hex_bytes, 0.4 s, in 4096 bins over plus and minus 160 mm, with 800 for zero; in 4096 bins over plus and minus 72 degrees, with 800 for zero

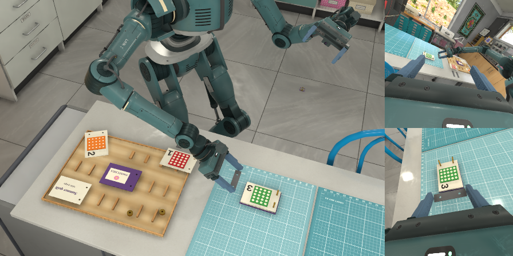R 138 1068 767, 71 65 -25, -34 0 -94, 79. L 431 849 1136, -61 7 -79, -76 -32 56, 110. Base. Camera 1136, 0 74 67, 100 0 0

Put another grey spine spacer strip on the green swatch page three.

AEE820B787F97FF810581800800800800800800000800800800
